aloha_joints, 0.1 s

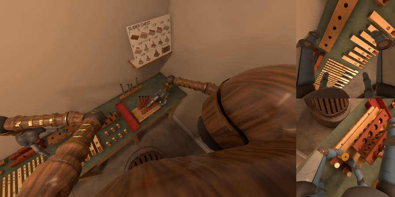R joints 78 63 -112 95 88 -68 4, 534 -344 845, -11 44 -89, 97 24 0, 33, tips 0 -26 179, 143 0 160, 0 27 179, -140 0 163. L joints -21 50 84 107 -53 -105 12, 536 541 980, 0 0 -100, 0 -100 0, 195, tips 0 110 179, 110 0 179, 0 -110 179, -110 0 179. Torso joints 483. Base. Head -25 56. Camera 101 -32 1715, 50 -24 -83, -42 -91 0
[-0.375, 0.879, 1.467, 1.871, -0.917, -1.839, 0.204, 1.00, 0.000, 0.110, 0.179, 0.110, 0.000, 0.179, 0.000, -0.110, 0.179, -0.110, 0.000, 0.179, 1.357, 1.098, -1.963, 1.659, 1.531, -1.190, 0.076, 0.17, 0.000, -0.026, 0.179, 0.143, 0.000, 0.160, 0.000, 0.027, 0.179, -0.140, 0.000, 0.163, 0.483, 0.000, 0.000, 0.000, -0.438, 0.980]

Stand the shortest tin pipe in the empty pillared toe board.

[-0.375, 0.879, 1.467, 1.871, -0.917, -1.839, 0.203, 1.00, 0.000, 0.110, 0.179, 0.110, 0.000, 0.179, 0.000, -0.110, 0.179, -0.110, 0.000, 0.179, 1.366, 1.118, -1.945, 1.694, 1.542, -1.211, 0.095, 0.17, 0.000, -0.027, 0.178, 0.144, 0.000, 0.158, 0.000, 0.027, 0.179, -0.145, 0.000, 0.159, 0.483, 0.000, 0.000, 0.000, -0.435, 0.980]
